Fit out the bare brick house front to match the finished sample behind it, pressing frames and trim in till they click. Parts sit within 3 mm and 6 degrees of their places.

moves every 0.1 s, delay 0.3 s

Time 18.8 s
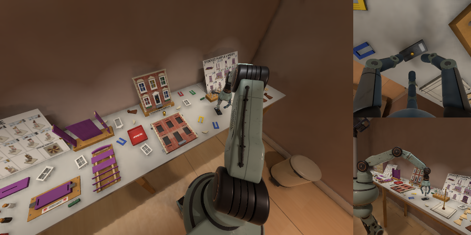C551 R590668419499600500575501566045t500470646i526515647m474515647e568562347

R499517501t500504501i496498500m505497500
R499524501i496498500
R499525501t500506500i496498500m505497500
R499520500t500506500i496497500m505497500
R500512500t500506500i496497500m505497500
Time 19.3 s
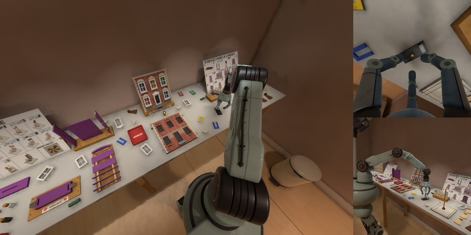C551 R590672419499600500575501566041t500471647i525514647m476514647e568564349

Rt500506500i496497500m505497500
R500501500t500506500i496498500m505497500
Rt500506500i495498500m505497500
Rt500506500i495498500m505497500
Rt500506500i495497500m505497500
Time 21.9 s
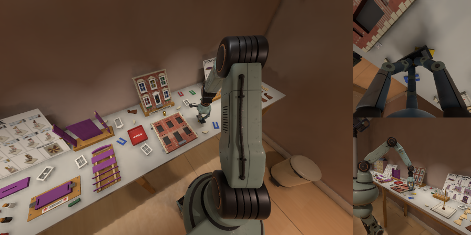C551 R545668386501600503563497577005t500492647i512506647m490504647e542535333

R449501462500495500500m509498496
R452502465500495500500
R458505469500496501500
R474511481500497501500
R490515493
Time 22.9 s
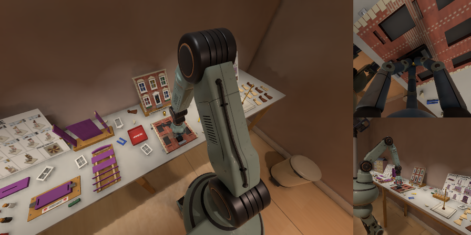C551 R504673356501600504551496586005t500492647i512506647m491505647e518530322

R501506498501504499500
R501508498501503499500t500503499m510499496
R500508499
R500508500
R500508500t500502499i491497496m508499497
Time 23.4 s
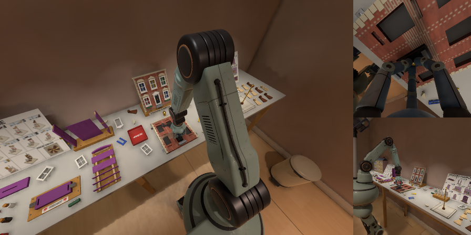C551 R505674356502600505554495584005t500492646i511507647m491505647e517531323

R500506500t500503498i490497495
Ri489497495m508499497
hold
hold
R500499500
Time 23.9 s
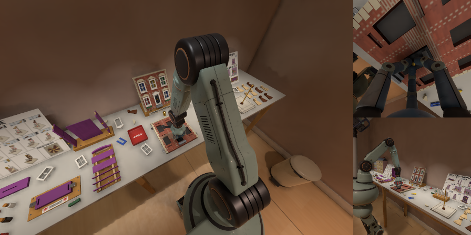C551 R504677356502600505555494583005t500491647i512506647m492505646e516533325

R500494500
R501491500
R501490500
R500493500
hold
hold
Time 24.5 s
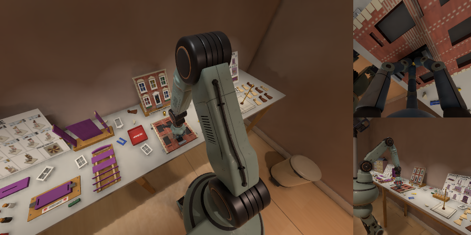C551 R505675356502600505555494583005t500492646i512507647m491505647e517532323

hold
R500501500499499502500
R501501500498498504500
R502501501496497506500
R502502501496496508500
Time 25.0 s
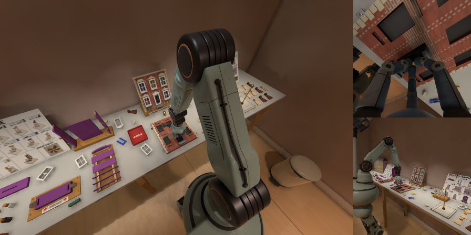C551 R505673356502600505555495584005t500492646i512507647m491505647e518530322

R501503501497496508500
R500503501498497506500
R500504501
R500506500
R500508500
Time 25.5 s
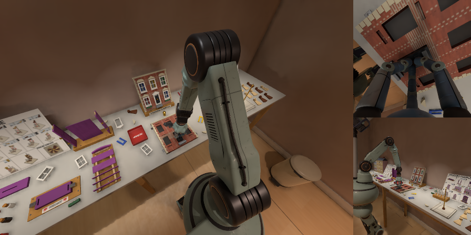C551 R505675356489599499550506587005t500492646i512507647m491505647e522531325

R500508500
R500505500
hold
hold
R500499500t500502499i492497496m507499497
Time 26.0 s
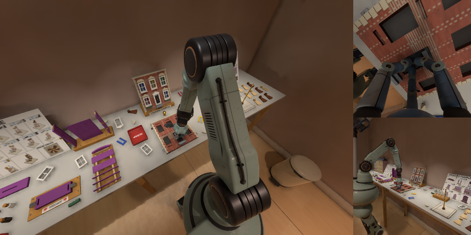C551 R505678356488599498549508587005t500492646i512507647m491505647e522534328

R500498500t500501500i497499499m502500499
R500497500t500499500i501501500m499501500
R500494500t500497500i503502500m497502500
R500487500t500494500i504502500m496502500
R500481500t500492500i505503500m494503500
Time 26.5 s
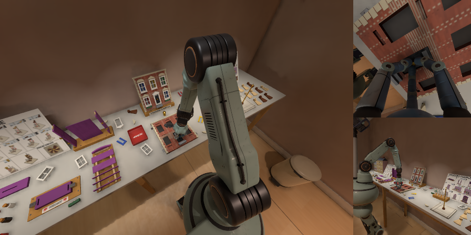C551 R505678356488599498549508587006t500492647i512507647m490505647e522534328

R500481500499500500500i501501500m496502500
R500485500t500496500
R500491500
hold
hold
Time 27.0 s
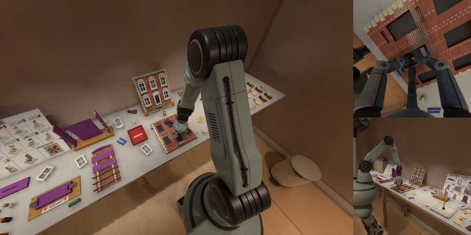C551 R505670356488599498549508587020t500483647i517510647m485508647e524529323

hold
Rt500497501i503501501m497502501
Rt500481506i516509505m484510505
Rt500462506i536520505m464521505
Rt500449501i547527500m453527500
Rt500456495i541524495m459524495
Rt500471494m475514494
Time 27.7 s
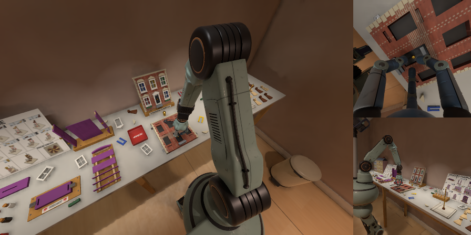C551 R505668356488599498549508587040t500471651i524514650m476514650e524528322

Rt500486496
hold
Rt500498499
R501496500t500513499i490494499m510495499
R503490501500498500500
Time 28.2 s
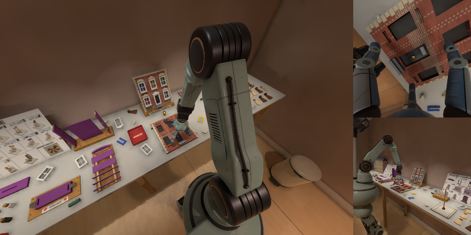C551 R505668356488599498549508587142t500418647i570540648m430540647e524528322

R514490506501491499500t500511499m509495499
R532497513503480499500t500507499i491495499m509494499
R546503519504471498500t500506500i490494500m511494500
R552506522504467498500t500506500i489494500m511494500
R555507522504465497500t500506500i489494500m511494500
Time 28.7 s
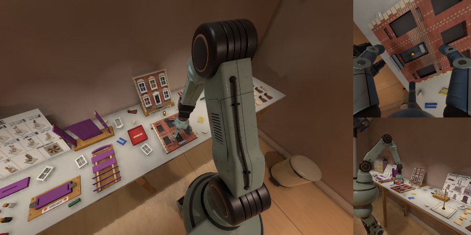C551 R508665357489599498544507590124t500430646i561535647m440535646e526526320

R556508522503464497500t500507500i489494500m511493500
R556508523503464497500t500508500i489494500m511493499
R555508523503465497500t500509500i490494496m511494495
R555507522503465496500t500509500i490494492m510494491
R555507522503464496500t500509500i494496494m505497494
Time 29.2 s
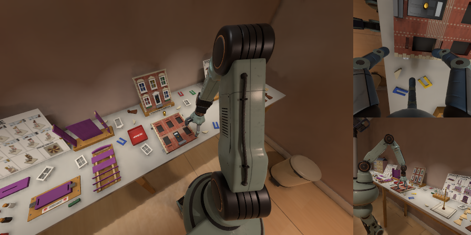C551 R536668368492600498483501599094t500440646i546527646m455526646e540529327

R553507522502465496500t500511497i496497494m503498495
R551507521501468497500t500512493
R539508516501475497500t500510493i498499498m502499498
R522510509501485498500t500507501i490495496m509495496
R509509504501494499500t500498502i500500499m500500499
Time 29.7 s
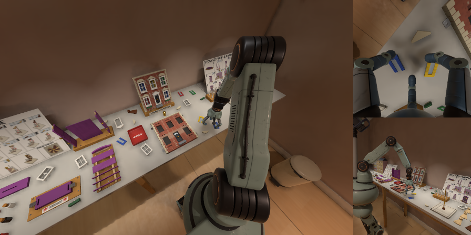C551 R566672380497600499425499566064t500454646i532519639m468518638e555537334

Rt500501496i501501500m498501500
R500501501500500499500t500506495i496497498m504497499
Rt500501497i502501501m498501501
R500500500t500500498
R500503500
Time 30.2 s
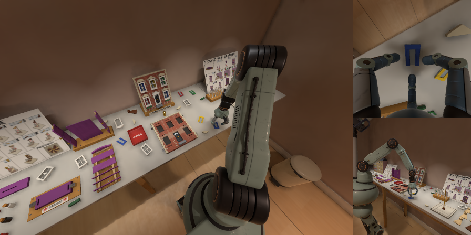C551 R578676385499600500411499545053t500463642i528517636m471516635e562542337

R499510500
R499517501
R499520501501499500500
R500518500
R500513500
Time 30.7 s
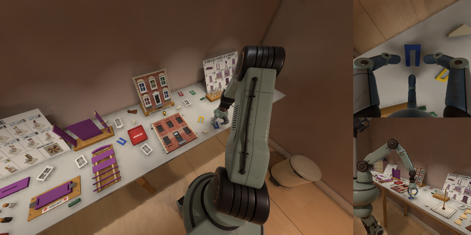C551 R577678385500600500411500545053t500465636i530517637m470517636e562544339

R500507500
hold
Rt500499501
Ri501501501
hold
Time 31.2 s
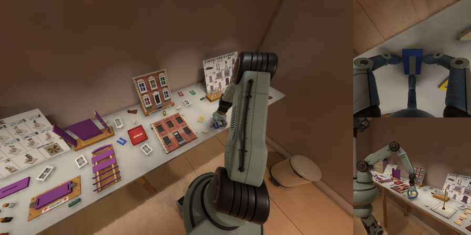C551 R577685386500600500410500544054t500465636i530517636m470517636e563549342

Rt500505497i496498497m504498497
hold
Ri496497497m504498497
Ri496498499m503498499
Ri495497500m505497500
Rt500496502i499500500m505497500
Rt500498501i499500499m501500499
